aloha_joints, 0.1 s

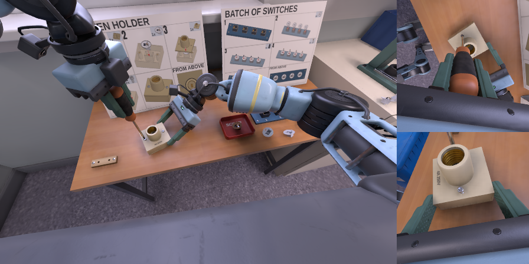R joints 108 20 -86 82 -55 56 -69, 495 72 26, -33 75 -57, 92 40 -1, 86. L joints 154 35 -103 110 -67 86 138, 469 138 187, 0 -1 -100, 92 -40 0, 29. Torso joints 268. Camera 225 -9 425, 54 -7 -84, -13 -99 0
[2.682, 0.620, -1.796, 1.918, -1.167, 1.501, 2.400, 0.26, 1.883, 0.357, -1.505, 1.437, -0.965, 0.984, -1.212, 0.78, 0.268]

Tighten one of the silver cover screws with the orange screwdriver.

[2.679, 0.619, -1.797, 1.920, -1.171, 1.498, 2.401, 0.01, 1.882, 0.357, -1.505, 1.437, -0.965, 0.984, -1.212, 0.70, 0.268]
